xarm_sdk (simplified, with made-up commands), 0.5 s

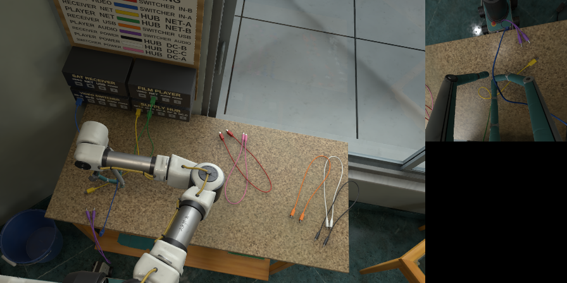R 444 -10 146, -11 -13 -99, 64 75 -17, 11, tips 0 -26 199, 4 -3 194, -3 -3 193. Base. Camera 22 -302 1419, 45 -3 -89, 11 -99 8
arm.set_servo_cartesian([444.1, -10.2, 145.9, -170.2, 0.0, 139.4])
arm.set_gripper_position(55)
arm.move_thumb(0.0, -26.3, 199.4)
arm.move_index(4.0, -3.3, 193.6)
arm.move_middle(-3.4, -3.5, 193.0)
base.move(0.0, 0.0, 0.0)

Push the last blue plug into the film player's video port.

arm.set_servo_cartesian([457.3, -24.5, 184.9, -170.1, 0.0, 139.4])
arm.set_gripper_position(92)
arm.move_thumb(0.0, -26.1, 199.3)
arm.move_index(-9.1, -5.2, 188.5)
arm.move_middle(8.5, -5.1, 188.3)
base.move(0.0, 0.1, 0.0)
